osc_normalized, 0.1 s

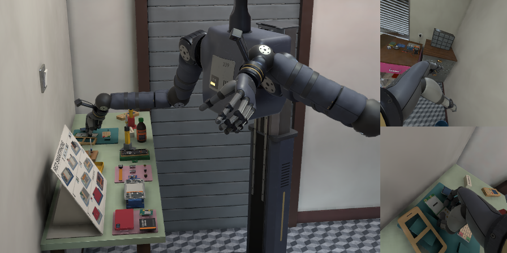R 317 -720 11, 25 -8 -97, -26 -97 2, 8, tips 18 30 106, 18 63 107, 6 43 75, -10 40 66, -21 39 60. L 445 410 464, 81 -19 -56, -25 -97 -2, 96, tips 15 12 123, 21 -106 124, 4 -106 125, -13 -107 122, -28 -104 102. Base. Camera 1118 1365 872, -51 -79 -35, -84 54 0

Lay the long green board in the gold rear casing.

[-0.013, -0.006, -0.001, -0.002, 0.001, 0.088, 0.82, 0.000, 0.000, 0.000, 0.000, 0.000, 0.000, 0.000, 0.000, 0.000, 0.000, 0.000, 0.000, 0.000, 0.000, 0.000, 0.000, 0.000, 0.000, 0.000, 0.000, 0.000, -1.00, 0.000, 0.000, 0.000, 0.000, 0.000, 0.000, 0.000, 0.000, 0.000, 0.000, 0.000, 0.000, 0.000, 0.000, 0.000, 0.000, 0.000, 0.000]
